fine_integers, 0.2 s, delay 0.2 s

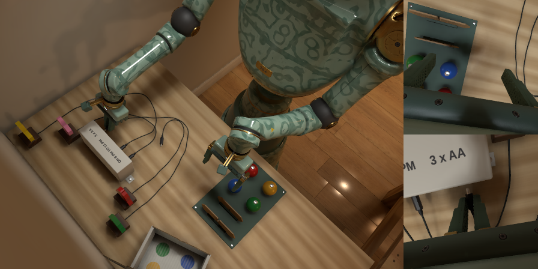R 543 -277 51, 27 0 -96, -1 -100 0, 11. L 423 116 146, 26 0 -96, 0 -100 0, 110. Base. Camera 771 270 1126, -36 -26 -90, -71 70 8
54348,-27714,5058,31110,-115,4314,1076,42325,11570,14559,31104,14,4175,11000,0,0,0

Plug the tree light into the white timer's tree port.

55610,-27684,4859,31110,-108,4307,580,42322,11569,14562,31102,14,4176,11000,-2,-1,0
